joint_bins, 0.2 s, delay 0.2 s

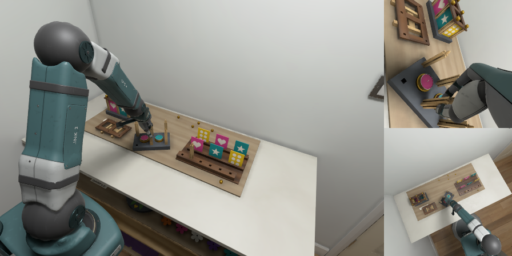R joints -19 24 121 -2 -26, 545 162 99, 12 -24 -96, 77 63 -7, 3, tips 15 32 124, 16 56 125, 7 44 63. Torso joints 604. Base. Camera -7 -368 724, 69 39 -62, 52 -85 4

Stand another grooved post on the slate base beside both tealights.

128 128 128 128 128 19 127 116 131 126 140 132 128 128 128 128 128 128 128
